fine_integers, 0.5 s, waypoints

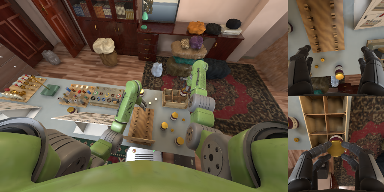R 611 -366 167, 0 0 -100, 99 -10 0, 24, tips 20 -18 145, 18 22 146, -18 21 146, -18 -21 146. L 438 66 167, 0 0 -100, 25 97 0, 126, tips 18 74 147, 18 -74 147, -18 -74 147, -18 74 147. Base. Camera 103 0 867, 52 1 -85, 2 -100 0
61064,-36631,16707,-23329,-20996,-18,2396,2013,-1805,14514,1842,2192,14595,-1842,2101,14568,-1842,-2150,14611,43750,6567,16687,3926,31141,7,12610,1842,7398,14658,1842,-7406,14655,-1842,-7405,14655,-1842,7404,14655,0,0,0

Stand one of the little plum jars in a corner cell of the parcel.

61029,-36623,10949,-23343,-21010,-11,918,1811,88,13619,1842,-809,13195,-1842,-800,13252,-1842,945,13111,43746,6563,16687,3925,31140,-5,12610,1842,7402,14656,1842,-7410,14652,-1842,-7410,14652,-1842,7410,14652,-11,1,-3
